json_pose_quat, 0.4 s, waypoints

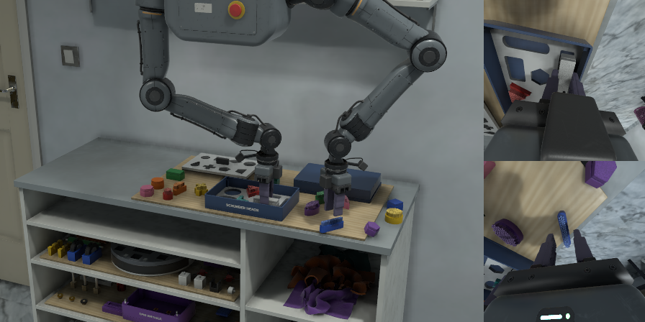R 108 -294 76, -1 0 -100, -63 -78 0, 36. L 130 -69 64, 0 1 -100, -100 0 0, 25. Base. Camera -1766 -760 928, 87 36 -34, 38 -92 1
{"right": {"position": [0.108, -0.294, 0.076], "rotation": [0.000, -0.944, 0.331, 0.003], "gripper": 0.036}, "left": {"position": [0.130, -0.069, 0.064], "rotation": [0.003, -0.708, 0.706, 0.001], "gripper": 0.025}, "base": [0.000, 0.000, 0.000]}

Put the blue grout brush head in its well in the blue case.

{"right": {"position": [0.108, -0.293, 0.076]}, "left": {"position": [0.130, -0.069, 0.058], "rotation": [0.003, -0.708, 0.707, 0.000], "gripper": 0.000}}
